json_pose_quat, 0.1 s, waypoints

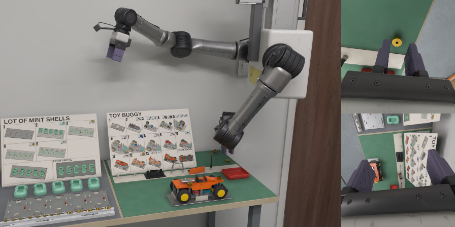R 703 20 1334, 29 11 -95, 34 -94 0, 94. L 155 -179 838, 0 0 -100, -97 -26 0, 29. Base. Camera 516 1584 1496, -4 -97 -25, -100 3 2
{"right": {"position": [0.703, 0.020, 1.334], "rotation": [0.028, -0.973, -0.173, -0.153], "gripper": 0.094}, "left": {"position": [0.155, -0.179, 0.838], "rotation": [0.001, -0.792, 0.610, 0.002], "gripper": 0.029}, "base": [0.000, 0.000, 0.000]}

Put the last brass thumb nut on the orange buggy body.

{"left": {"position": [0.155, -0.178, 0.807], "gripper": 0.030}}
